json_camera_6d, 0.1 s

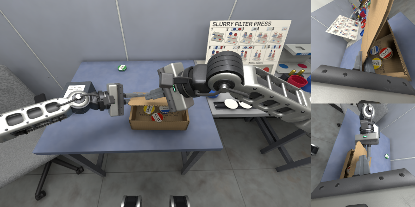R -18 -23 394, -71 17 68, -31 -95 -8, 0. L -59 -24 516, 88 -10 47, -3 96 26, 7. Base. Head 0 52. Camera 518, 0 -62 -79
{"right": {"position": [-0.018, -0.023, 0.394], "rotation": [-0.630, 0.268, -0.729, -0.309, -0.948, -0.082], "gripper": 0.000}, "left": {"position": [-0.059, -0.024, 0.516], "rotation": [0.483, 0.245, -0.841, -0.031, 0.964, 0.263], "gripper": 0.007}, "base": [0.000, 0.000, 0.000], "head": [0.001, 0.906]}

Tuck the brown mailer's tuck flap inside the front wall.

{"right": {"position": [-0.035, 0.006, 0.405], "rotation": [-0.638, 0.272, -0.720, -0.330, -0.942, -0.063], "gripper": 0.000}, "left": {"position": [-0.059, -0.024, 0.516], "rotation": [0.479, 0.239, -0.845, -0.024, 0.965, 0.260], "gripper": 0.005}, "base": [0.000, 0.000, 0.000], "head": [-0.001, 0.903]}
